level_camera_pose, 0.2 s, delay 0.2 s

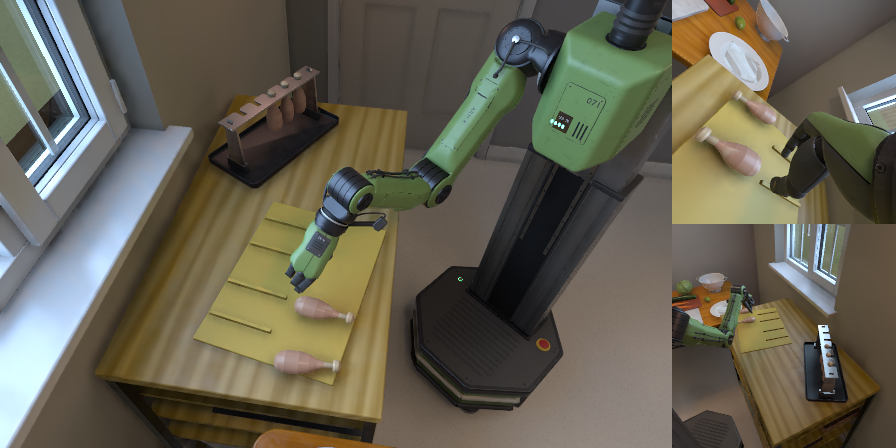R -56 796 540, -29 94 18, -44 4 -90, 20, tips 15 23 124, 15 71 126, 6 44 74, -10 41 65. Base. Camera 913, 1 76 65, 100 -1 0
R486699385471594518456504410020t500500500i500500500m500500500r500500500 B500500500

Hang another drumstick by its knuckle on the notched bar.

R495704362466594507476499403020m500500499
